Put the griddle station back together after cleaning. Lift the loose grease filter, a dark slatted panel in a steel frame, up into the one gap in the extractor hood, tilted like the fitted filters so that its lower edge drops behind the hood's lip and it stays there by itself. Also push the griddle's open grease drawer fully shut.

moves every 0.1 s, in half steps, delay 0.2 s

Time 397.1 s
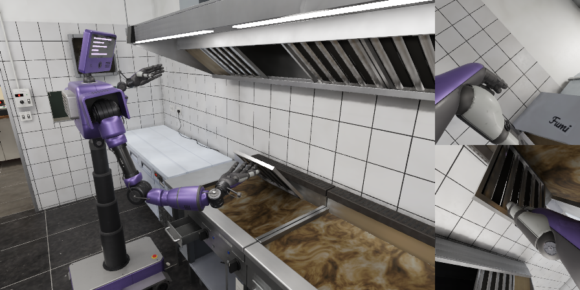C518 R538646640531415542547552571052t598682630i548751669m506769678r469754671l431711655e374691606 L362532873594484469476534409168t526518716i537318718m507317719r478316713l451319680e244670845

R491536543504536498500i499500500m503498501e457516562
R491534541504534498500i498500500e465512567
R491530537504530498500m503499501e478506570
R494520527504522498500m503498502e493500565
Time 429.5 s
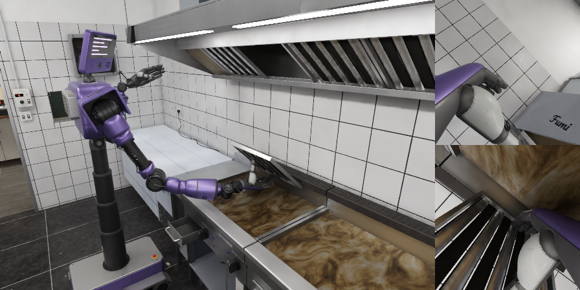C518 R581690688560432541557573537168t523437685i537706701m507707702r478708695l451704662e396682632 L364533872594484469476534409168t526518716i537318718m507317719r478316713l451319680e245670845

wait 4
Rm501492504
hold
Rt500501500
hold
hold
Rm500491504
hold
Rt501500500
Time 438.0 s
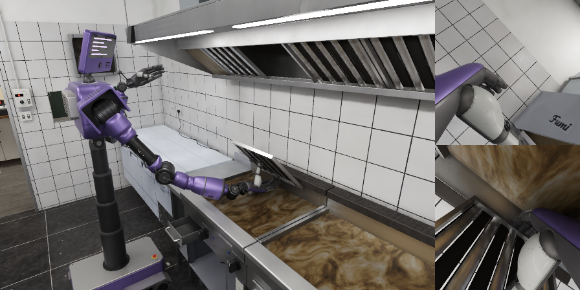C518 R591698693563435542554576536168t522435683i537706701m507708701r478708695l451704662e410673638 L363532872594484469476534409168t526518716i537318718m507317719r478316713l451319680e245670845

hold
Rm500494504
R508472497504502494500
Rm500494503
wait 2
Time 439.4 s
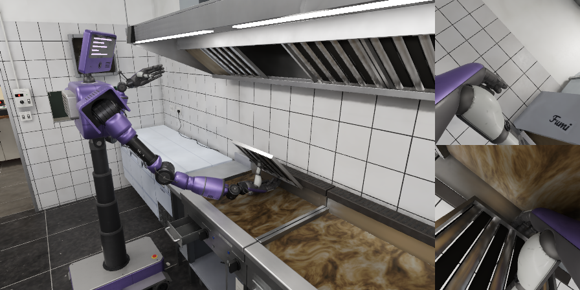C518 R591698693564436543553576536168t522435683i537706701m507708702r478708695l451704662e410673637 L363532872594484469476534409168t526518716i537318718m507317719r478316713l451319680e245670845

hold
Rm499493503
hold
hold
Rm500493503
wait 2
R508474499t501503503
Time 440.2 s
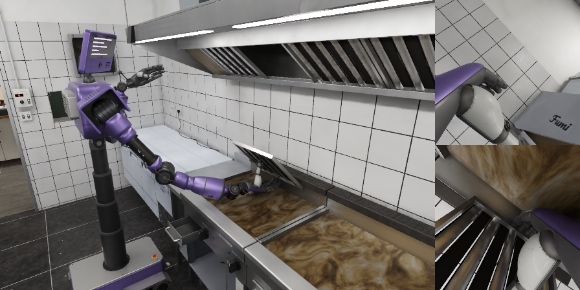C518 R591698693563435543554576536168t522435683i537706701m506708702r478708695l451704662e410673637 L363532872594484469476534409168t526518716i537318718m507317719r478316713l451319680e245670845

R508474499504502494500
R510476501
R514478503
R518480505504502496500
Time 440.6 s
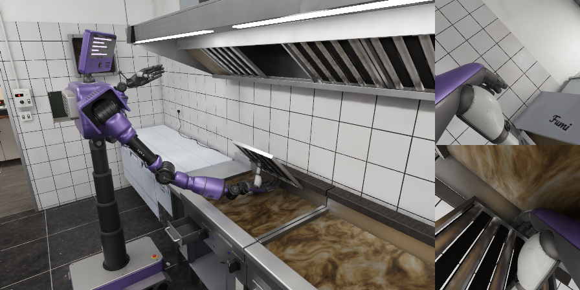C518 R591699693564436543554577536168t523435683i537706701m507705702r478708695l451704662e411672638 L363532872594484469476534409168t526518716i537318718m507317719r478316713l451319680e245670845

R521476506502502496500m501499502
R521472506500502498500m501501502
R522460504504502496500m500510496
R530462502502502496500m497512496
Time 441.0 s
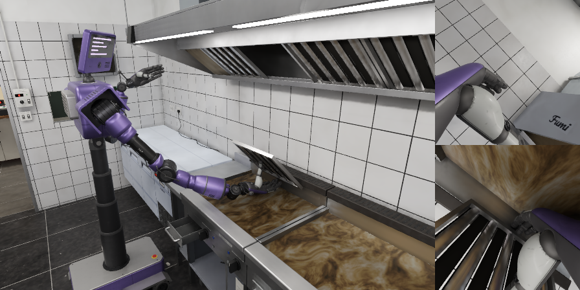C518 R593702695565439545551579534168t524435684i537706701m510692709r479707696l451704662e414670638 L362532871594484469476534409168t526519716i537318718m507317719r478316713l451319680e245670845

R505504490504500502500t498507508i500487511m496521491r498496506l500486511 L512504501
R504504496500500502500t490518515i500490510m496524490r499493508
R503506490502502498500t498519515i500488508m494528487r499489509l500491508
Rt501515511m495528488r500494504l500498502
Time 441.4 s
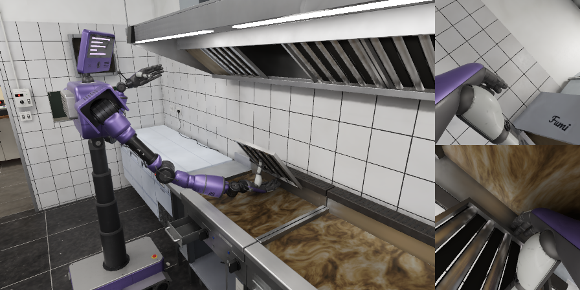C518 R593702697568443547548582531168t520438687i537701707m511690709r478702701l451696669e412671637 L362533872594484469476534409168t526519716i537318718m507317719r478316713l451319680e245671845

Rt504510505m495530486r500498501
R502518496t507506505m497512499
R502516494t508512507i500496502m499500506
R502514494t507512507m499499506
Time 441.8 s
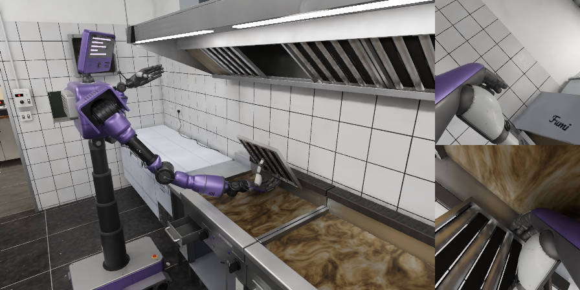C518 R593701697567442547549582530168t519457701i537697710m508696706r478694707l451691673e411672636 L362532872594484469476534409168t526519716i537318718m507317719r478316713l451319680e245671845

R504504494504500498500t504509504
R503492492505500494500t503509504m499503500
R503484492t503512504i500497501m499502500
R503480492505502494500t503520506i500492503m500497501
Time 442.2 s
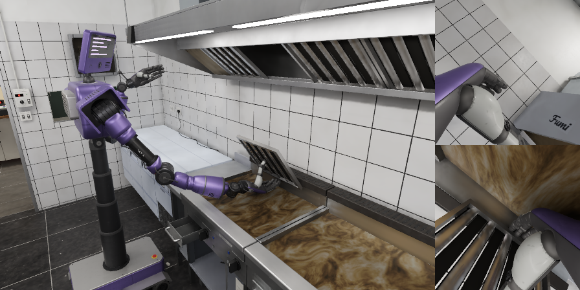C518 R592703696567443547549582530168t524464707i537693712m508691713r478694707l451691673e411673636 L363532872594484469476534409168t526519716i537318718m507317719r478316713l451319680e245671845

R505478490507502493500t502526507i499488504m500493503
R503474490509500491500t501519505i500492502
R503468492507500491500t501512503i500495501m501492503
R505462492507502491500t501504501i500498501
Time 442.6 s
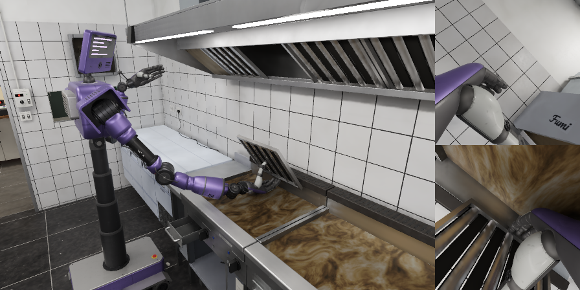C518 R592702695566440545551580532168t525481712i537686714m506696712r478694707l451691673e410673636 L364533872594484469476534409168t526519716i537318718m507317719r478316713l451319680e245671845

R505458492507502489500t502501500
R507456491509502489500t502498500i500500501m500493502
R507456493t502494500i500501500m500493502
R507454493507500489500t502492499i500503499m500494502
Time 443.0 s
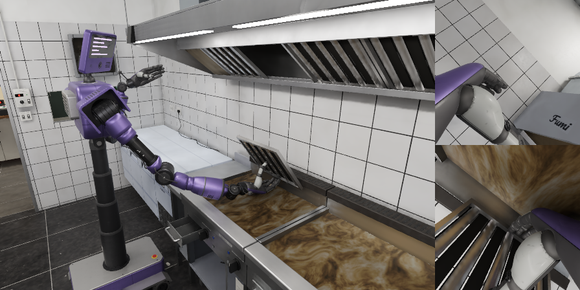C518 R591702694565438544552579534168t525487713i537686715m507697712r478694707l451691673e410673637 L364533872594484469476534409168t526519716i537318718m507317719r478316713l451319680e245671845

Rt501492498m500494502
Rt501493498i500503498
Rt500495499i500502499m500493503
hold
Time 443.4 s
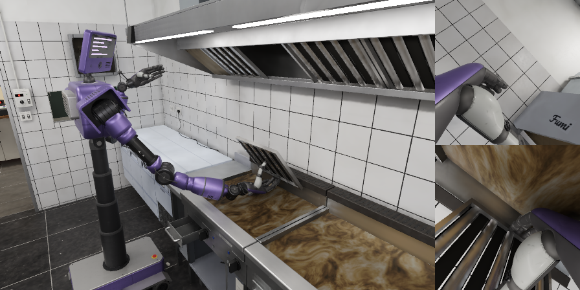C518 R591701693565437543552578535168t526478712i537689714m507699711r478694707l451691673e410673637 L364533872594484469476534409168t526519716i537318718m507317719r478316713l451319680e245671845

Rt498496500i500499500m500499500
R510458497t497486495i500499500m500499500
Rt497483493m500499500
Rt498483493
hold
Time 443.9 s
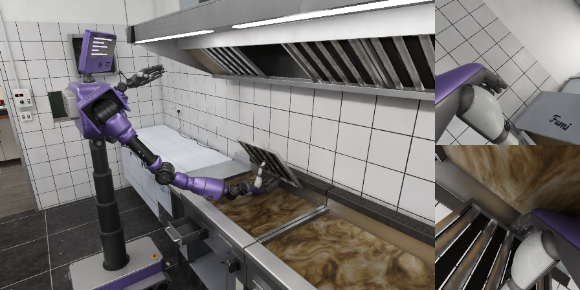C518 R591701693565437543552578536168t524466709i537690712m507701709r478694707l451691673e410673637 L364533872594484469476534409168t526519716i537318718m507317719r478316713l451319680e245671845

Rt497494497
Rt497497498
Rt497500500
Rt498503501
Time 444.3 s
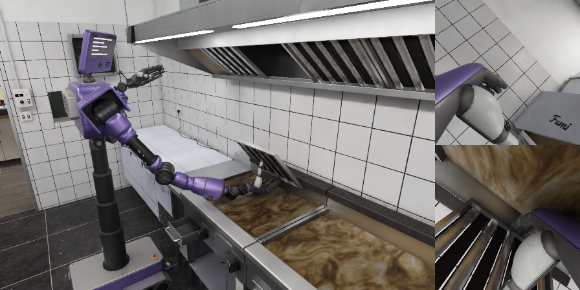C518 R591701693565437543552578536168t522453703i537691712m507701709r478694707l451691673e410673637 L364533872594484469476534409168t526519716i537318718m507317719r478316713l451319680e245671845

hold
hold
Rt494504501i502506496m500515495r497515494l492506496
Rt490504500i504509496m501515495
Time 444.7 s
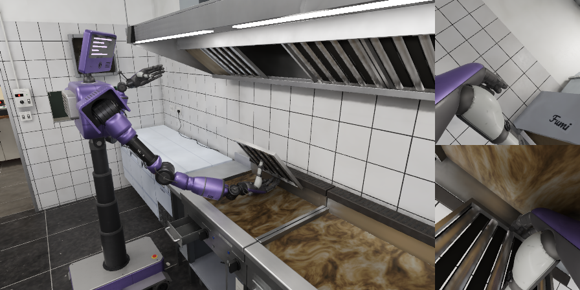C518 R591701693565437543552578536168t519452702i537691712m507702709r478694707l451691673e410673637 L363533872594484469476534409168t526519716i537318718m507317719r478316713l451319680e245671845

Rt488502499i507510495m501515494r497515493
Rt492498498i509514494m501514494r499509496l497504497
Rt500496498i509514493m500507498r499507497l498504496
Rt501496498i506514492m499503501r500505499l499504496
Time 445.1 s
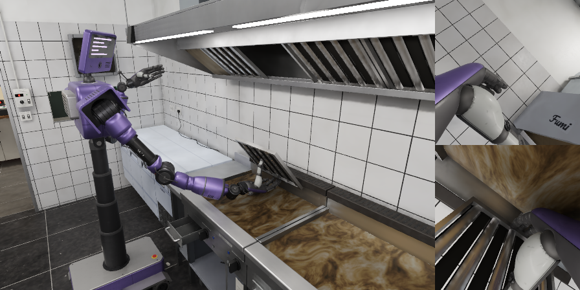C518 R592699693565436542552577537168t513455702i539702707m508717704r475709701l443697669e411673637 L363533872594484469476534409168t526519716i537318718m507317719r478316713l451319680e245671845

Rt501497498i501509493m499497504r500504499l499504496
Rt484504499i493506495m499499503r500504498l499504496
Rt484507500i490505494m500496505r499505498
Rt486506501i495506495m501495506r499505498
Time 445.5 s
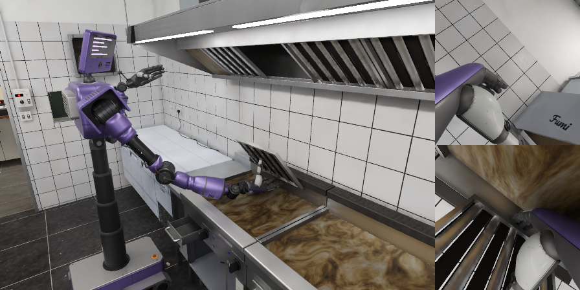C518 R592697693563435542554576536168t511450700i547720697m507728700r474718698l443697669e411672637 L364533872594484469476534409168t526519716i537318718m507317719r478316713l451319680e245671845

Rt491505500i501504497m502495506l499504496
Rt495504500i503501500m502495506r500504498
Rt492501497m503496505l499504497
hold
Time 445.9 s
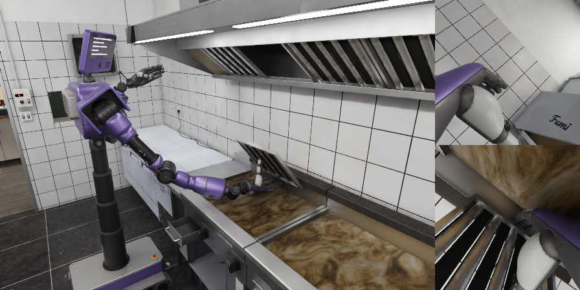C518 R592697693562434542554575537168t495456700i539727690m506733701r473724695l443696670e413671637 L363533872594484469476534409168t526519716i537318718m507317719r478316713l451319680e245671845

R500490500
R502494500
R504496502t486503497m498501497l498504496
R506496502m497505494
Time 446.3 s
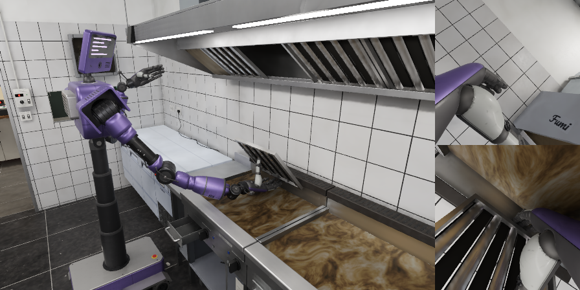C518 R592697693563435543553576538168t490457698i541726691m508734703r473727694l442699667e412672637 L363533872594484469476534409168t526519716i537318718m507317719r478316713l451319680e245671845

R506496502t487503497m496505494l499504496
R504498504t489504498m497507495r500499500l499504496
R504492502t490504497m499506497r500498501
R504484500t491506498m501500502r501496503
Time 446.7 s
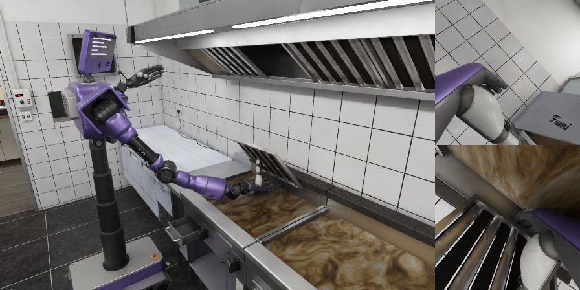C518 R593699694563436543553577537168t476459694i541726691m505735698r473728693l442700667e414670637 L363533872594484469476534409168t526519716i537318718m507317719r478316713l451319680e245671845

Rt493503497m502504499r501498502
Rt496498497r501500501
R513464481t497498498m499511493r500501499
Rt504497500m496510493
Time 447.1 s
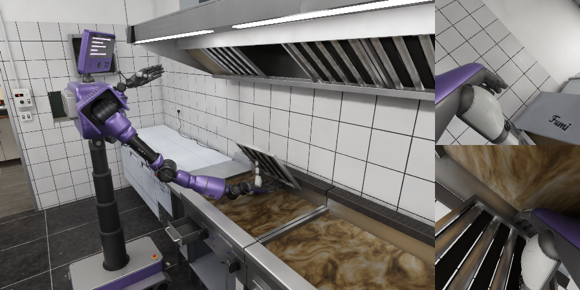C518 R592702696564439546551579533168t463460687i541726691m511724709r474725695l442700666e415670638 L362532871594484469476534409168t526519716i537318718m507317719r478316713l451319680e245671845

Rt505501504m491506495r499502498
Rt507501505m491505495
R502510496496502500500t506501504m489505494 L508502499
Rt504502504m494505495
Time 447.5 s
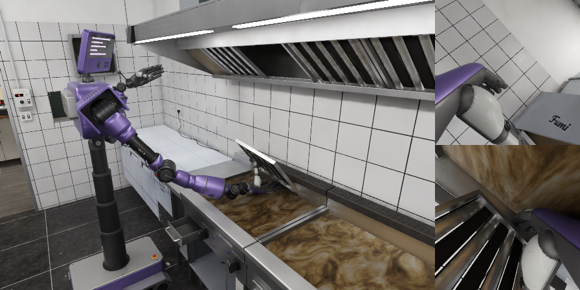C518 R592703697565439546551579533168t463455685i541726692m509722711r474725695l442700666e414670638 L362532872594484469476534409168t526519716i537318718m507317719r478316713l451319680e245671845

Rt502503503m497505495
Rt498503501m501506495
R496512494t499502500m506506495
Rt499503501m509506495
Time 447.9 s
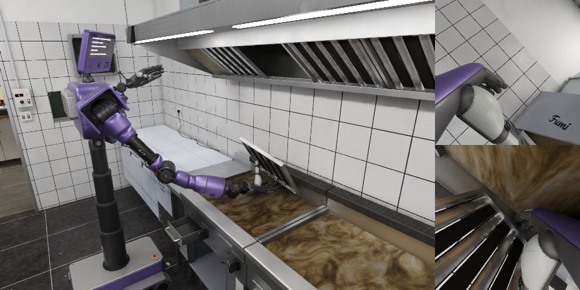C518 R593703697565441548550581531168t467459690i541726692m502718711r473726694l442700667e413671636 L363533871594484469476534409168t526519716i537318718m507317719r478316713l451319680e245671844

R495510490
R497508486t500502501m500511493
R500504480t500502501m493511493
R495500484502504498500t501500501m492514493
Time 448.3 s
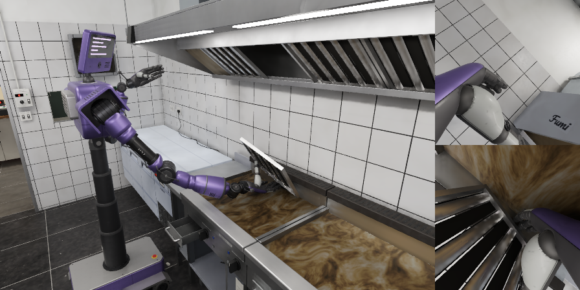C518 R592703699564441549550581531168t464459688i541726692m512716712r473726694l442700667e413671636 L363533871594484469476534409168t526519716i537318718m507317719r478316713l451319680e245671844

R493496487504504498500t502499501m492515492
R493490489504504500500t505498502i501499501m495515492
R493486493504504500500t507499503i502497503m500513492
R496482494t509499504i503494505m507511492
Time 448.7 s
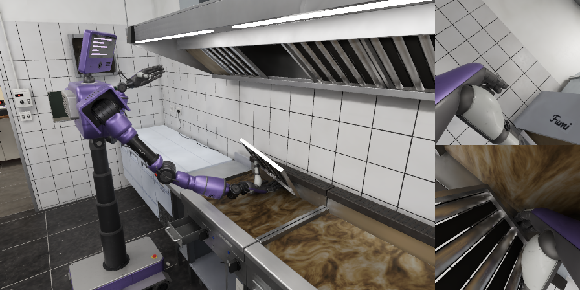C518 R592701696563438547552579534168t462460688i540728690m502727706r473726694l442700667e412672637 L364533872594484469476534409168t526519716i537318718m507317719r478316713l451319680e245671845

R496480496502504502500t508500504i503490507m511508493
R496478494502506502500t506502504i503490507m511503495
R494476495502506500500t502504502i502489507m503496501
R496474494502504498500
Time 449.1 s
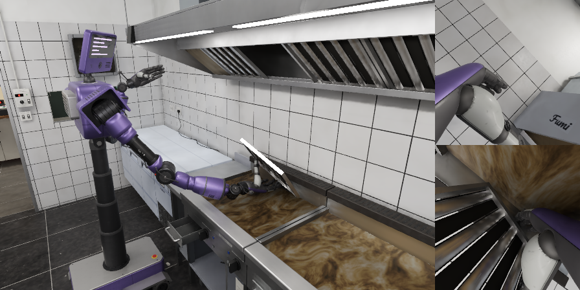C518 R591699695563436545553577535168t468459691i542730689m508740697r473726694l442700667e411672637 L364533872594484469476534409168t526519716i537318718m507317719r478316713l451319680e245671845

R498474494502504498500
R500478494
R496486496500504502500
R498490498500504502500t487499495i496502499m496498503
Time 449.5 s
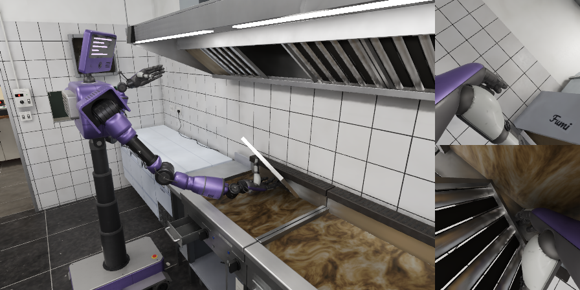C518 R591695694562434543555575537168t476463696i544728690m511736698r473726694l442700667e410673637 L364533872594484469476534409168t526519716i537318718m507317719r478316713l451319680e245671845

Rt487499495i494503498
R500496500t488498493i493505496
Rt488500493i496503498
Rt493499495i502500500
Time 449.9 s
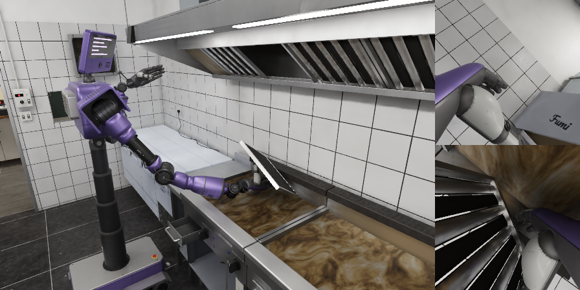C518 R590693694560432542557574537168t465464692i540727692m508735700r473726694l442700667e410673638 L364533872594484469476534409168t526519716i537318718m507317719r478316713l451319680e245671845

Rt501501501i504497502
Rt512497505i504497502
Rt512499506
Rt511501507
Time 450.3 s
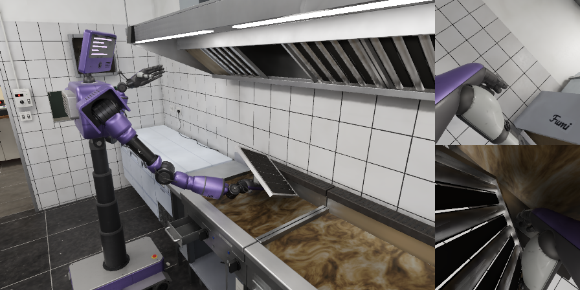C518 R590693693559431542558573537168t453463684i539728691m507734701r473726694l442700667e410673638 L364533872594484469476534409168t526519716i537318718m507317719r478316713l451319680e245671844

Rt505503505
Rt504503504
Rt511501506
Rt513501506
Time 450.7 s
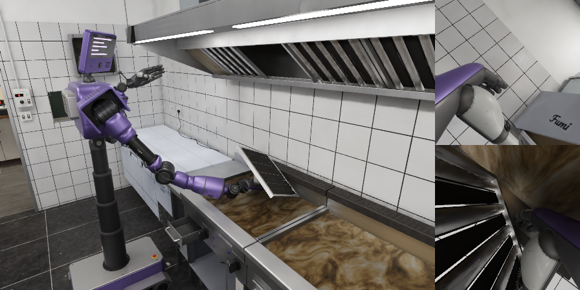C518 R590692693559431542558573537168t459464688i541726691m507734701r473726694l442700667e410673638 L363533872594484469476534409168t526519716i537318718m507317719r478316713l451319680e245671844

Rt513500505
Rt509498503
Rt501495499
Rt494497497
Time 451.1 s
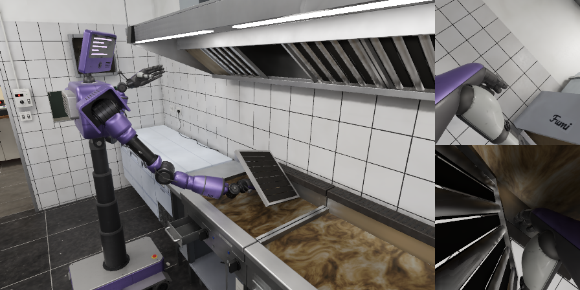C518 R590692694560432542558573537168t470466695i541726691m507734701r473726694l442700667e410673638 L364533872594484469476534409168t526519716i537318718m507317719r478316713l451319680e245671844

Rt489498494
Rt489499493 L496498498
Rt493500496m500500499
Rt501500500
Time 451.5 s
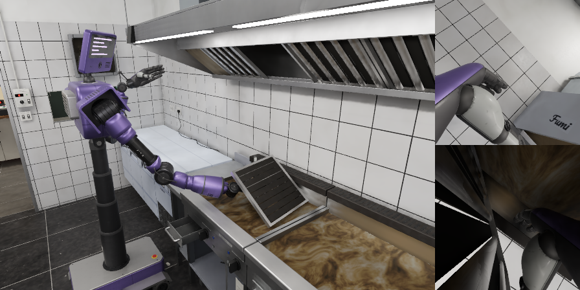C518 R591693694562433541557574536168t463464691i541726692m507734701r473726694l442700667e409674638 L364533872594484469476534409168t526519716i537318718m507317719r478316713l451319680e245671844

Rt511498505m500501499
Rt512498505
Rt509500505m499502500
Rt510501505
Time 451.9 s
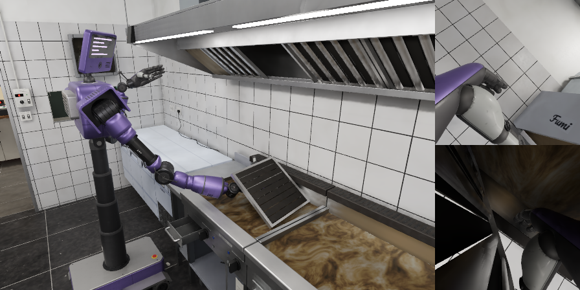C518 R591693694562432540557574536168t458465688i541726692m507734700r473726694l442700667e409674639 L364533872594484469476534409168t526519716i537318718m507317719r478316713l451319680e245671844

Rt510499504m499501501
Rt508498502
R496504498t502496499
Rt494496496m500501498
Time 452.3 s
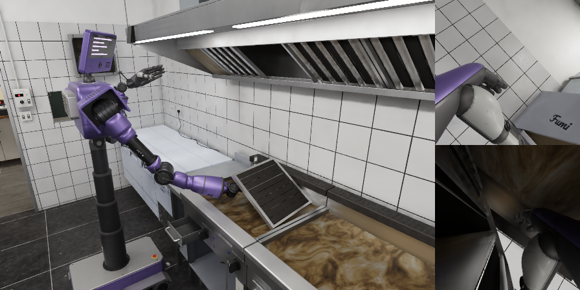C518 R591693694562433541557574536168t470465695i541726692m507734702r473726694l442700667e408674639 L364533872594484469476534409168t526519716i537318718m507317719r478316713l451319680e245671844

Rt487499493m501501497
Rt487499492m501501497
Rt490502495m501500500
Rt498501499m500499501
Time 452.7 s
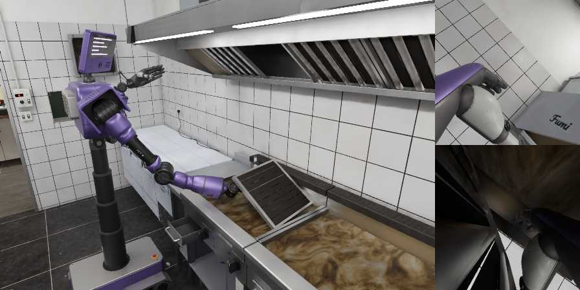C518 R590693694562432540557574536168t464463691i541726692m507735700r473726694l442700667e409674639 L364533872594484469476534409168t526519716i537318718m507317719r478316713l451319680e245671844

Rt509499505m500499503
Rt511498505m499499502
Rt510499505
Rt512500505
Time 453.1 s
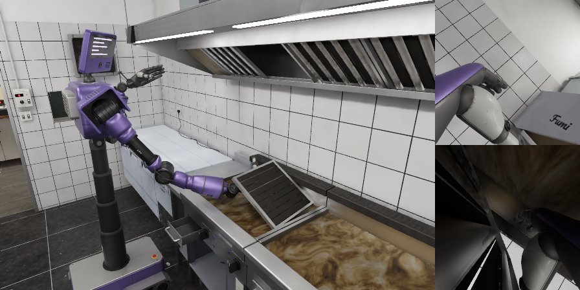C518 R590693694562432539557573537168t456465687i541726692m507734700r473726694l442700667e409674640 L364533872594484469476534409168t526519716i537318718m507317719r478316713l451319680e245671844

R496500500t512498504m498500499
R494500502496494504500t508497502
R490500505498492504500t496496497m498501498
R485500511498490504500t487499494m500501499
